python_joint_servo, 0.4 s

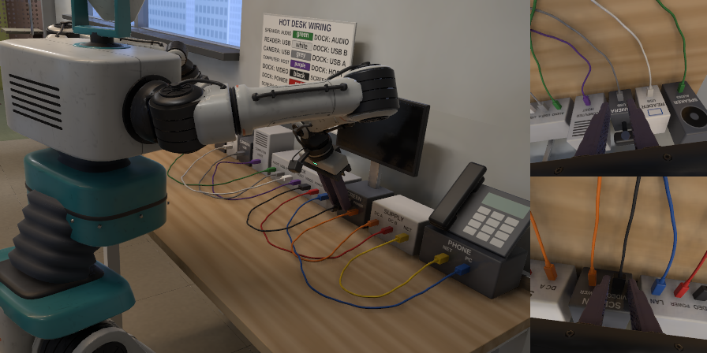R joints 105 45 -122 106 -119 62 -91, 570 -262 812, 50 -14 -86, 28 96 0, 30. L joints 103 50 -104 96 80 -58 35, 620 228 907, 52 -15 -84, 28 96 0, 30. Torso joints 275. Base. Camera -467 -813 1284, 75 57 -34, 63 -78 6
right.servo_j([1.835, 0.781, -2.129, 1.855, -2.081, 1.080, -1.589])
right.gripper.move(0.030)
left.servo_j([1.800, 0.870, -1.806, 1.683, 1.391, -1.004, 0.611])
left.gripper.move(0.030)
torso.move(0.275)
base.move(0.000, 0.000, 0.000)

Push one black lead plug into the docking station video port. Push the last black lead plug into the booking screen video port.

right.servo_j([1.853, 0.794, -2.124, 1.883, -2.078, 1.097, -1.584])
left.servo_j([1.800, 0.871, -1.807, 1.684, 1.391, -1.004, 0.612])
